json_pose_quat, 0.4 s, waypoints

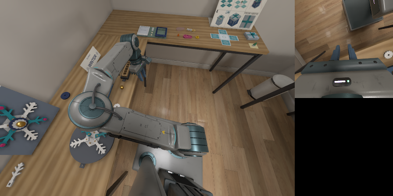R 370 294 904, -6 -26 -96, -97 24 0, 25. Base. Head 14 63. Camera -16 166 1407, 44 11 -89, 25 -97 0
{"arm": {"position": [0.370, 0.294, 0.904], "rotation": [0.106, 0.612, -0.779, 0.084], "gripper": 0.025}, "base": [0.000, 0.000, 0.000], "head": [0.248, 1.099]}

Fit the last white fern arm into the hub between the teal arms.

{"base": [0.013, 0.001, 0.121]}
